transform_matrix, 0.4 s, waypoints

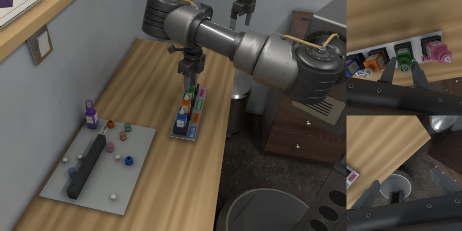R 541 -265 204, 0 0 -100, 0 -100 0, 110. L 506 102 106, 0 0 -100, 7 -100 0, 34. Base. Camera -69 847 815, 48 -55 -68, -73 -68 3
right matrix: 1.000 0.000 -0.001 0.541 0.000 -1.000 0.000 -0.265 -0.001 0.000 -1.000 0.204; gripper: 0.110
left matrix: 0.998 0.066 0.001 0.506 0.066 -0.998 -0.002 0.102 0.001 0.003 -1.000 0.106; gripper: 0.034
base: 0.000 0.000 0.000

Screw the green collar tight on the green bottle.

right matrix: 1.000 0.000 0.000 0.541 0.000 -1.000 0.000 -0.265 0.000 0.000 -1.000 0.204
left matrix: 0.533 0.846 0.003 0.505 0.846 -0.533 0.000 0.102 0.002 0.002 -1.000 0.106
